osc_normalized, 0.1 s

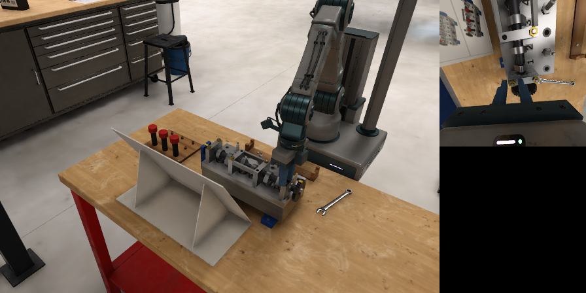R 530 101 171, 0 0 -100, -100 4 0, 23. Base. Camera 1190 402 783, -63 -52 -58, -64 77 0

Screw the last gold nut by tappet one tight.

[0.002, 0.000, -0.006, -0.001, 0.000, 0.355, 0.58, 0.000, 0.000, 0.000]
